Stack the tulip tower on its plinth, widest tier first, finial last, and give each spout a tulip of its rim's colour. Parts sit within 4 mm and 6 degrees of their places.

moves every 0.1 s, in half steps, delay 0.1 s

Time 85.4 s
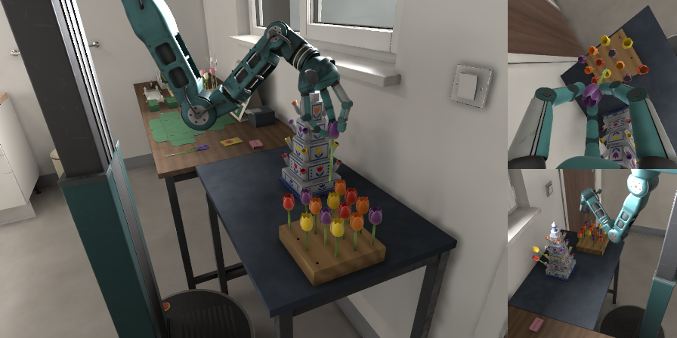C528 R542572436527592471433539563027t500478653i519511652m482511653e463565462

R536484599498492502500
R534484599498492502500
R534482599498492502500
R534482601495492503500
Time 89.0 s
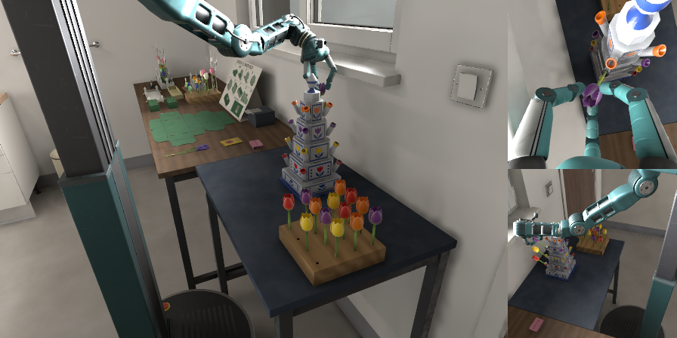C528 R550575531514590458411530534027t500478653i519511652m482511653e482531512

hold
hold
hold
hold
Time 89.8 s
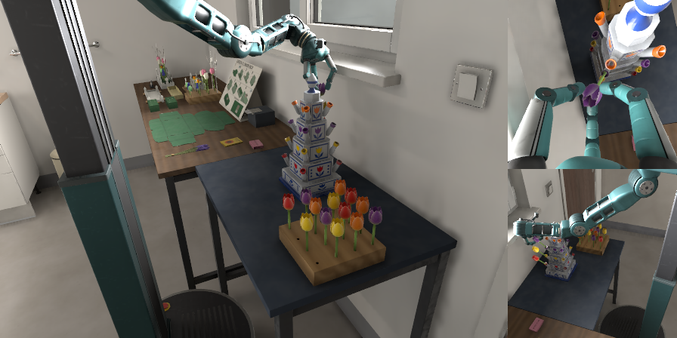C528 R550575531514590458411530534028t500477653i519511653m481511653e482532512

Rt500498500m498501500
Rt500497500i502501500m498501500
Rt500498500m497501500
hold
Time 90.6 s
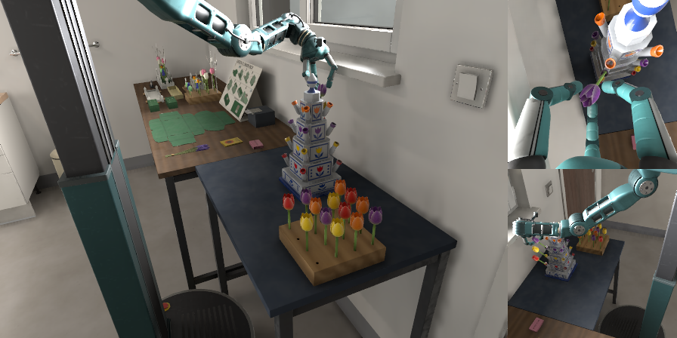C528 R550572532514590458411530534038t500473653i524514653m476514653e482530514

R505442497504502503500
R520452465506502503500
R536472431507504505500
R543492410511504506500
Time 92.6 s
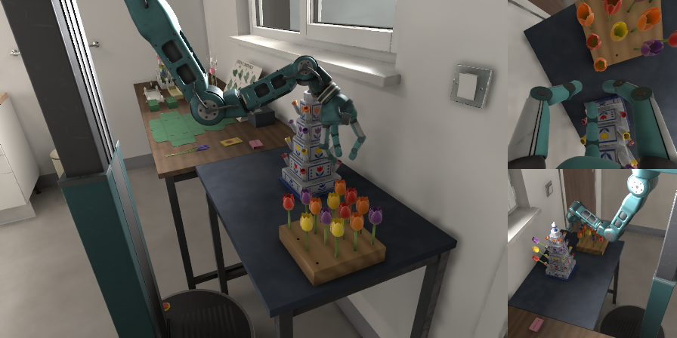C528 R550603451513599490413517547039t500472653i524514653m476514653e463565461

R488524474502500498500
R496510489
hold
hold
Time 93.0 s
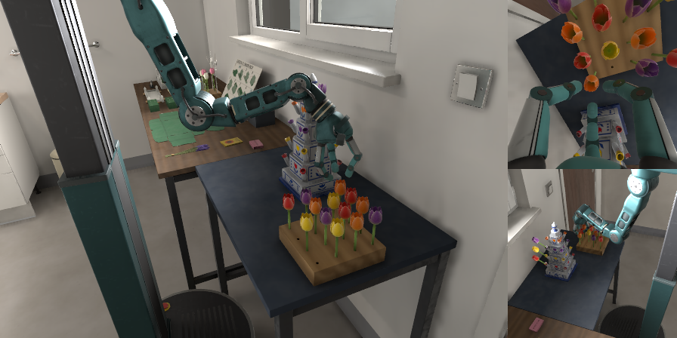C528 R547609444515599492414517547039t500472653i524514653m476514653e458566459

hold
hold
hold
R500498502
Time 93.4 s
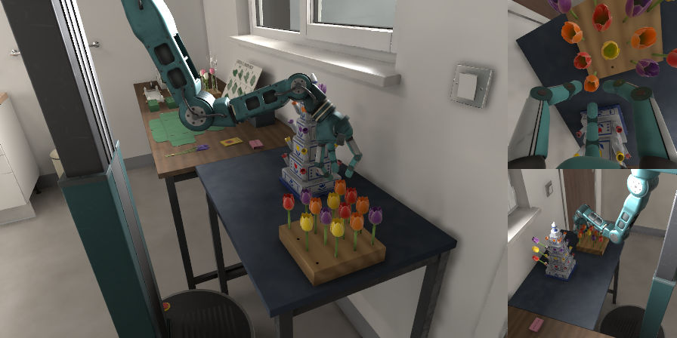C528 R547609444515599492414517547039t500472653i524514653m476514653e458566459

hold
hold
hold
R504512501
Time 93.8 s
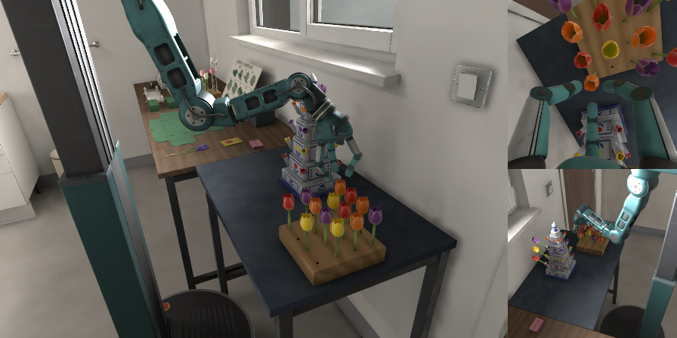C528 R547609444515599492414517548039t500472653i524514653m476514653e458567459

R508526499
R508534499
R507536497t500504500i497498500m504498500
R507532497t500506500i495497500m506497500
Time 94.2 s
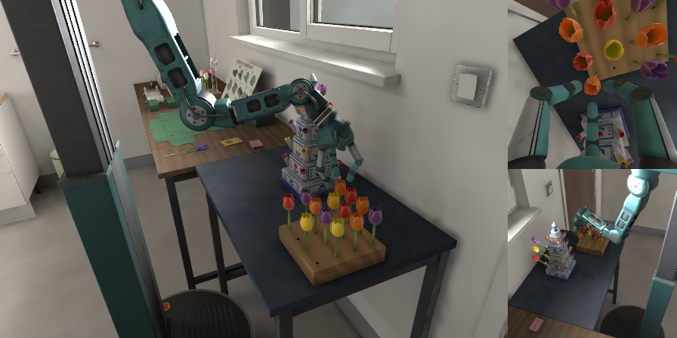C528 R549615444515599492414517547039t500472653i524514653m476514653e459566459

R504522499
R502512498t500506500i495497500m506497499
Rt500506500i495497500m506497499
Rt500506500i495497500m505497500
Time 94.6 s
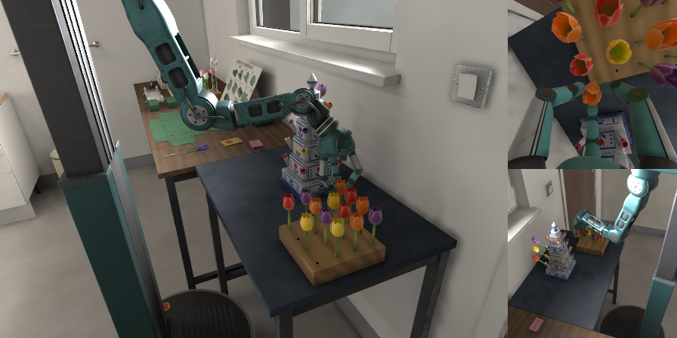C528 R550619444515599492414517548026t500479653i519511653m482510653e460566459

Rt500502498i497498498m504498498
R498498500t500502498
R500486500
R500468500
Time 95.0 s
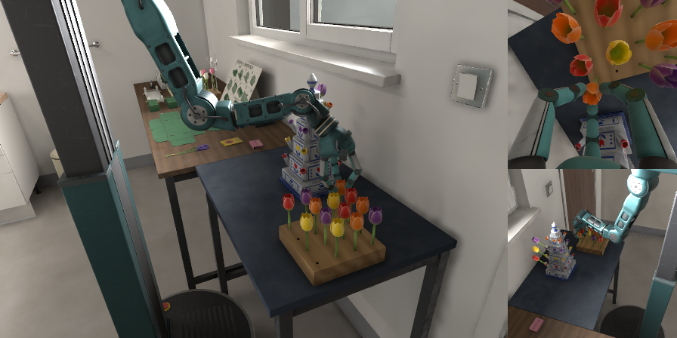C528 R549619444515599492414517547024t500480653i518511653m483510653e460566459

R500442502
R501420506500498500500
R510410526498494502500
R516416551495492505500
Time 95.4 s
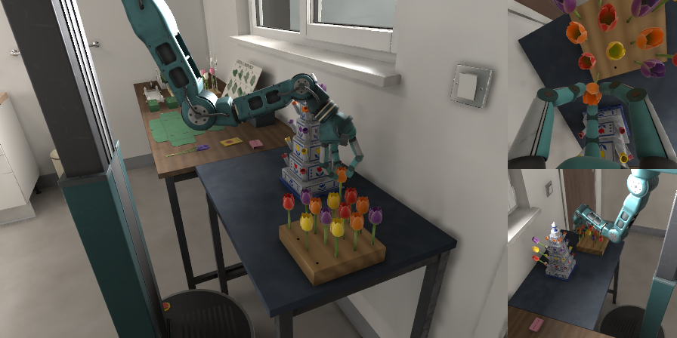C528 R550605445515598492413518547024t500480653i518511652m483510652e462565459

R523424571492490509500
R527432582490488509500
R526434587490488509500
R524436587490488509500
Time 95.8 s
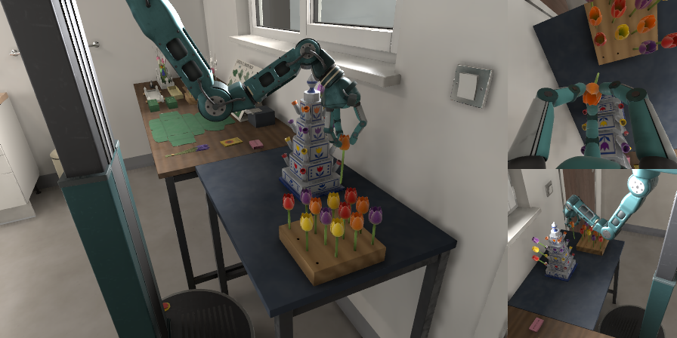C528 R555588461511598486409515538024t500480652i518510652m483510652e474560467

R524434587490490509500
R522436589490490509500
R521436591489490506500
R519438590489490506500
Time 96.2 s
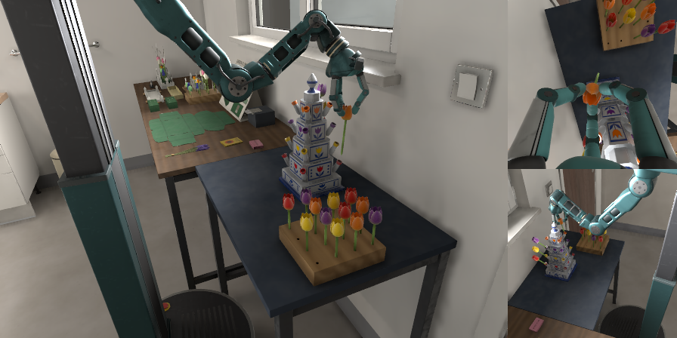C528 R559576478507598480406512531024t500480652i518510652m483510652e483552476

R519438590489490506500
R517438592487490506500
R511440593487488506500
R500444595487488506500
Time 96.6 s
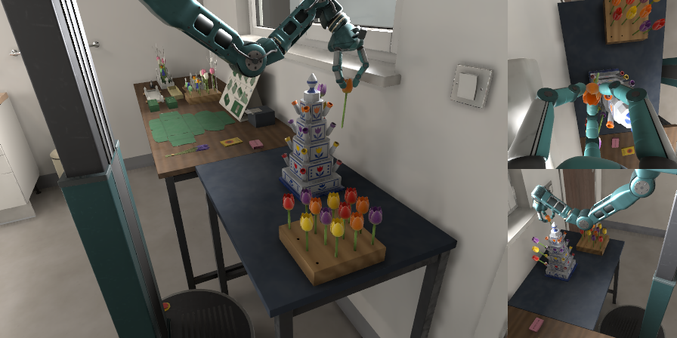C528 R564560500503595470403510521024t500480652i518510652m483510652e493535494

R488448597487490504500
R476454597488490502500
R461462591487492506500
R450472583488496508500
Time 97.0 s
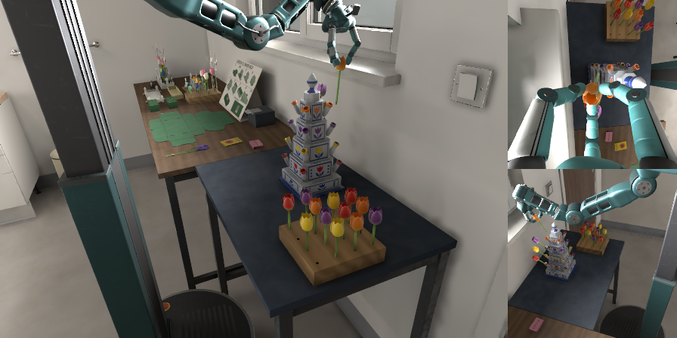C528 R561550518503592462401509513024t500480652i518510652m483510652e494524506

R455486563490498509500
R465498541495500507500
R483502517497500504500
R495502503
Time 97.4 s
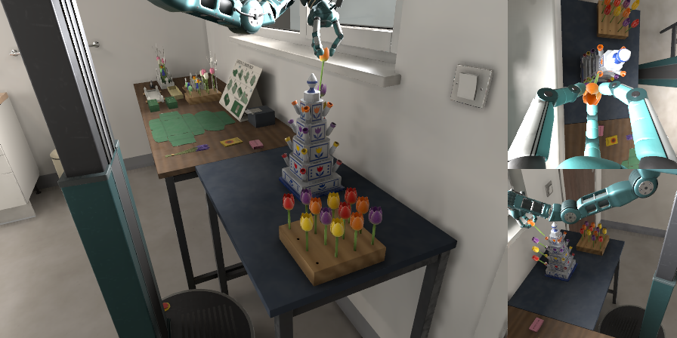C528 R551547533498589455401504511024t500480652i518510652m483510652e490515516

hold
hold
R501508496498500502500
R499518492495500503500m502499499
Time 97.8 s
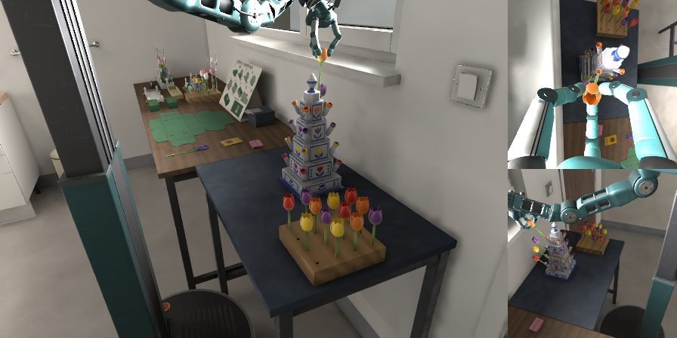C528 R551547533498589454401503510024t500480652i518510652m483510652e490515516

R496528487
R495532483
R495532483
R494530485
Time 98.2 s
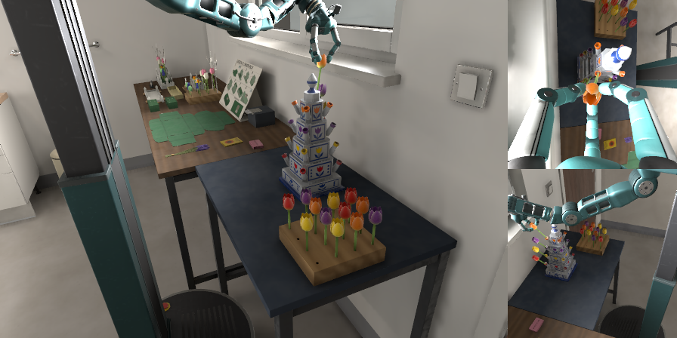C528 R550552531497588453401502510024t500480652i518510652m483510652e489519515

R495526491496500501500
R498520498493500503500
hold
hold
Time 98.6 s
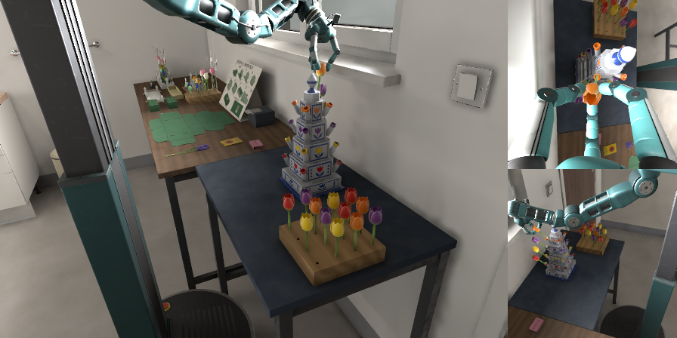C528 R549558528496587450401501510024t500480652i518510652m483510652e488522513

R500500500
hold
Ri498499499
Rt500501500i499500500m501500500
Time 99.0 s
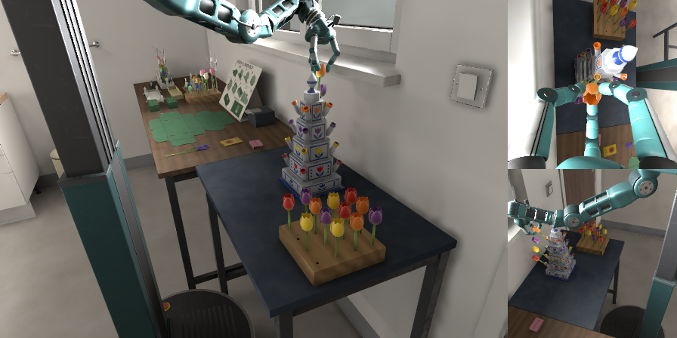C528 R549558528496587450401501510024t500480652i518510652m483510652e488522514

Rt500499500i501500500m499500500
Rt500498500i501501500m499501500
Rt500498500i502501500m498501500
Rt500497500i503501500m497501500
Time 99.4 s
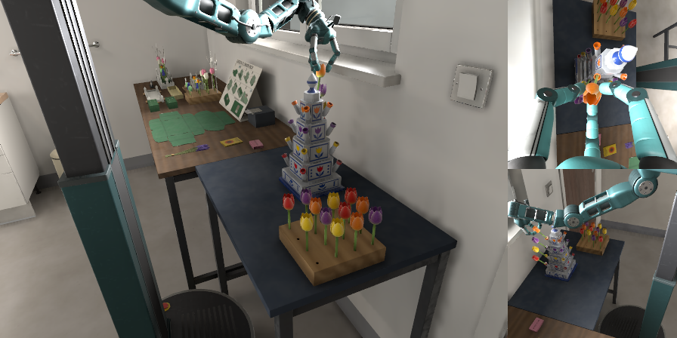C528 R549559529496587450401501510026t500479653i519511652m482510653e488522513

Rt500497500i502501500
hold
R500498502t500498500i501501500m498501500
R501486508t500496500i503502500m496502500
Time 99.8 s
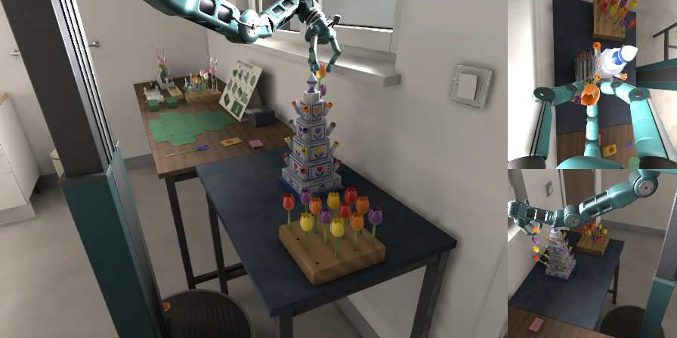C528 R549558528496587450401501510032t500476653i521512652m479512653e488522514

R502472514
R503452519500502498500
R505440517500506498500
R509446493505514495500
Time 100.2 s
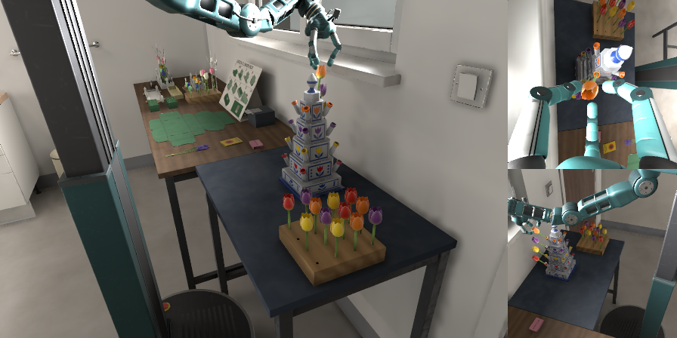C528 R550551532496587450401502512039t500472653i524514652m476514653e490514517

R514464466508524491500
R518488440510530488500
R518504428511532486500
R513520423511534486500
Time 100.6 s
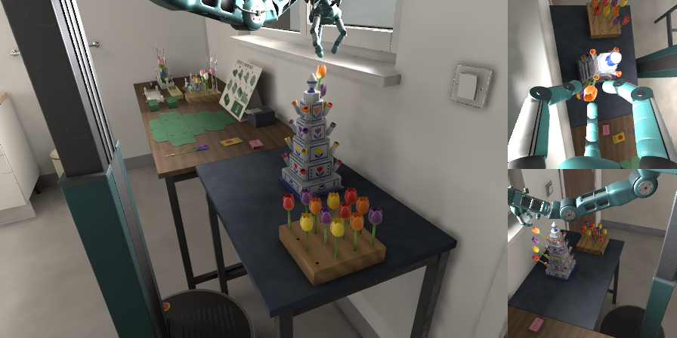C528 R552544526494590456404507527040t500472653i524514652m476514653e493515513

R509530424513534486500
R507542424513532486500
R505548424511532486500
R501552423511532484500
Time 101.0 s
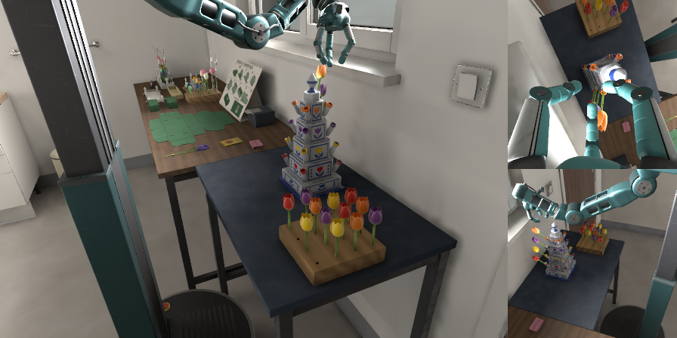C528 R555551509495594466415513551040t500472653i524514652m476514653e494527503

R499556423511532484500
R499558423511532484500
R496558426509532483500
R494560428509532481500
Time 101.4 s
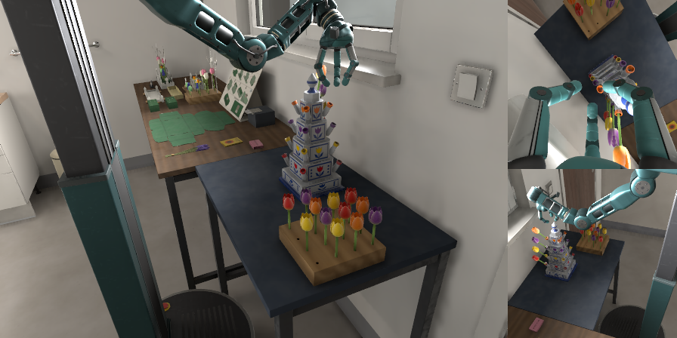C528 R555565490500597477435518574040t500472653i524514652m476514653e490542488

R494560428509532481500
R494558428507532481500
R492558428507530481500
R492560428505530481500
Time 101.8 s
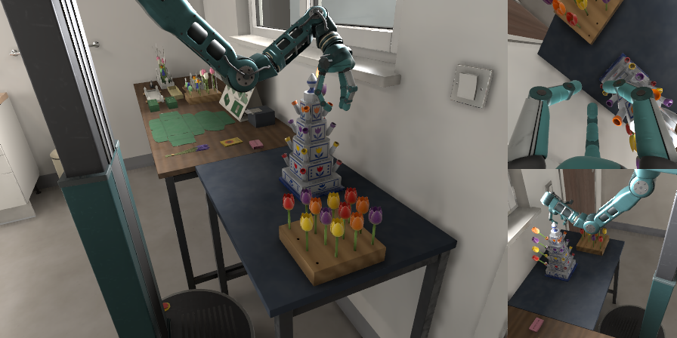C528 R554576477508598482455520587040t500472653i524514652m476514653e485550480

R492560428503532480500
R490560429504532478500
R490560429502530478500
R490560429500530478500
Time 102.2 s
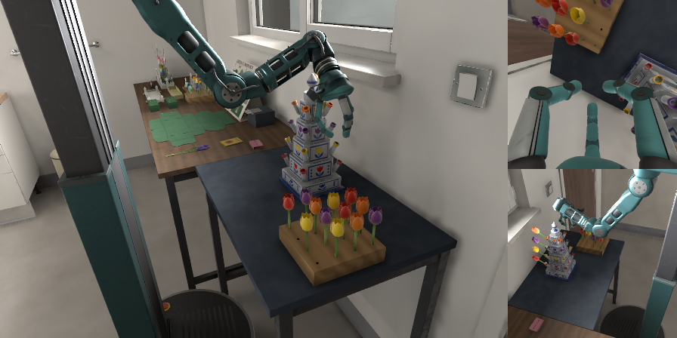C528 R552591459521596482483522596040t500472653i524514652m476514653e474559469

R491560430500530478500
R491560430498530477500
R491556434496528477500
R492544450497522481500
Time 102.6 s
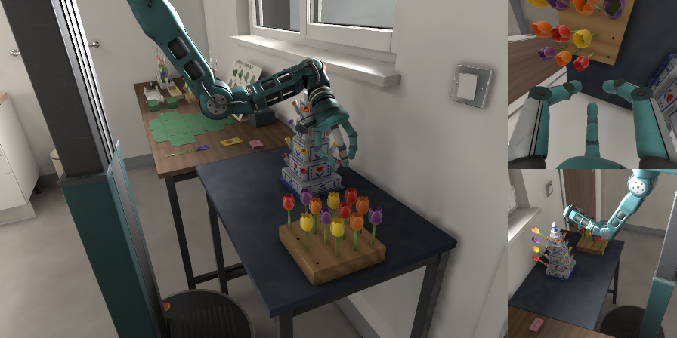C528 R550603445531592476506523597040t500472653i524514652m476514653e469562465

R493528466498514488500
R499514484
R499504496
hold
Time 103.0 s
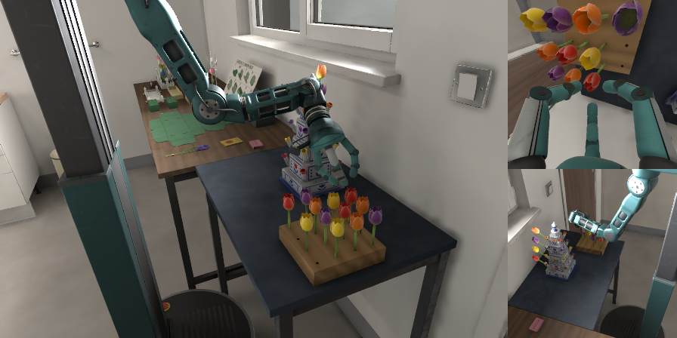C528 R549610436537588471519523595040t500472653i524514652m476514653e466564463

hold
R507514497
R512528492500502500500
R516534488
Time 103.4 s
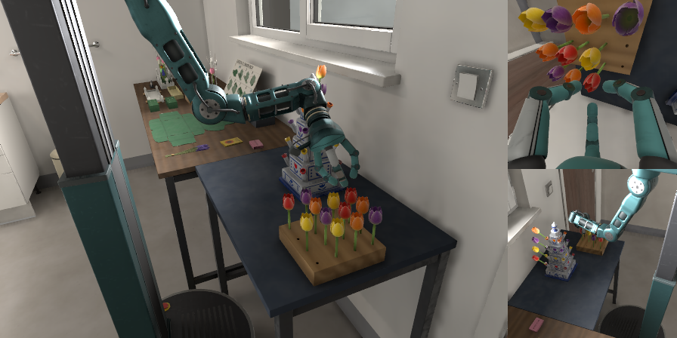C528 R550612436537588471519523595040t500472653i524514652m476514653e467563463

R518536487t500503500i498499500m503498500
R514534488t500506500i496498500m505497500
R509524493
R505512497t500506500i496498500m505497500
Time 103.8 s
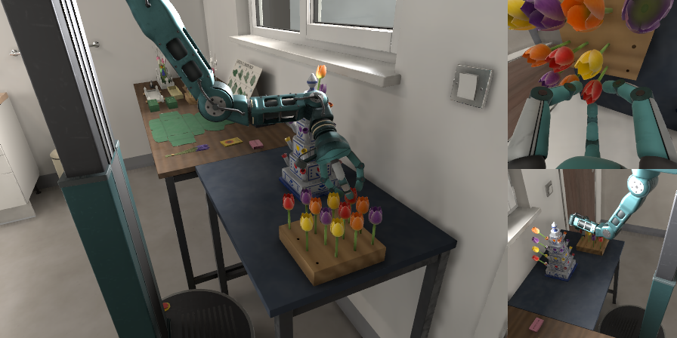C528 R553619433536588471520523595033t500476653i522513652m479512653e471562462

Rt500505500i496498500m505497500
Rt500502499i499499500m502499499
Rt500502499i498499499m503498498
R500502500t500502498
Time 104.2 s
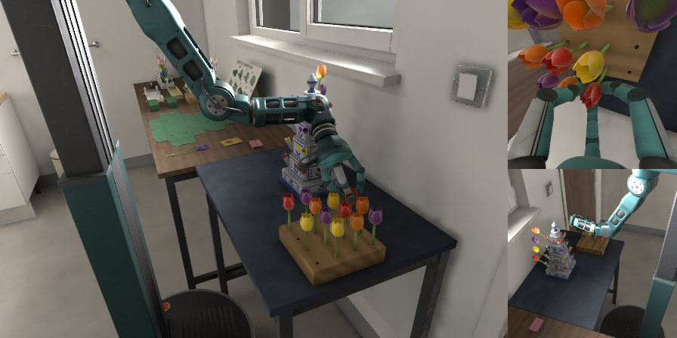C528 R553620433537588471520523595029t500478653i520512653m481511653e471561462

hold
hold
R502502500
hold
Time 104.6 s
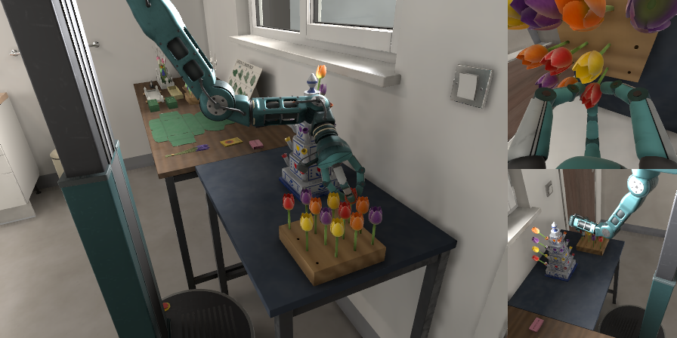C528 R553620433536588471520523595028t500478652i520512652m481511652e471561462

hold
hold
R500486500
R500468500
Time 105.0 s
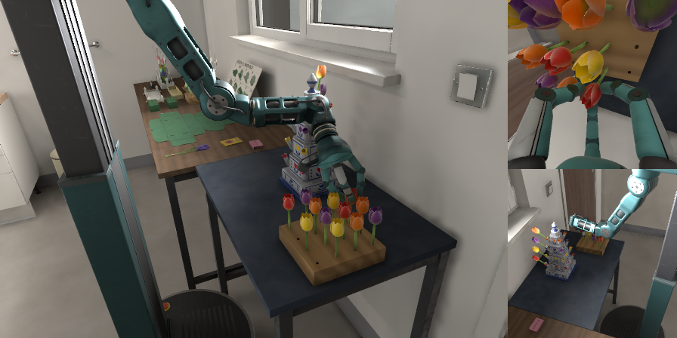C528 R554620433536588471520523595028t500478652i520512652m481511652e471561462

R500440500
R499418504500498502500
R503420519505490505500
R508438536511480510500
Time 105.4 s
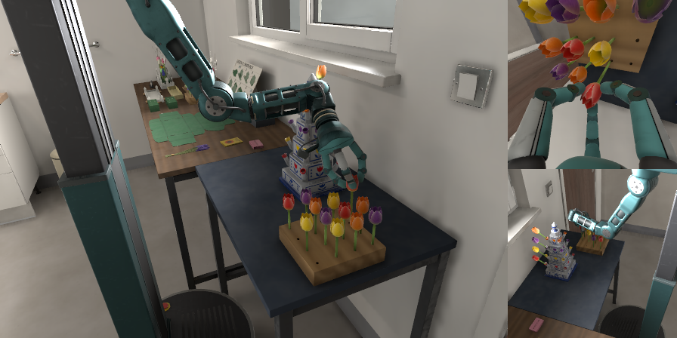C528 R554606434536589472518523596028t500478652i520511652m481511652e470562462

R514456549514474513500
R517468558516470515500
R518476560516468513500
R519482558516468513500
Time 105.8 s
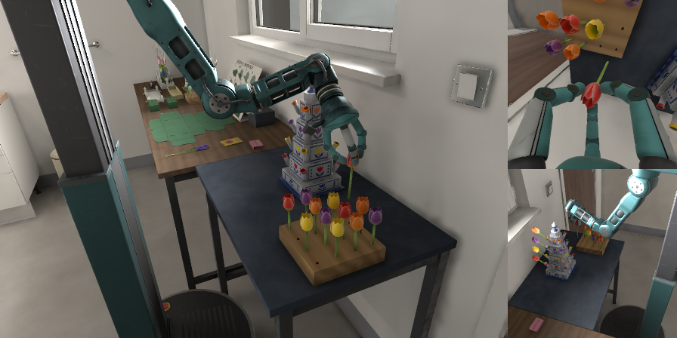C528 R557597446531594489496513599028t500479652i520511652m481511652e474560463

R521484558514468513500
R521488556514466511500
R521492554515466509500
R524494553513466508500
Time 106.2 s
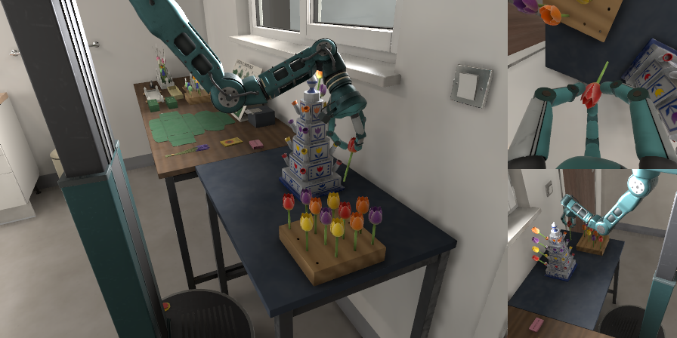C528 R560594457524597504474502597028t500479652i520511652m481511652e479557465

R526496553513464508500
R526498551513464508500
R526500549513466506500
R527502547515466505500
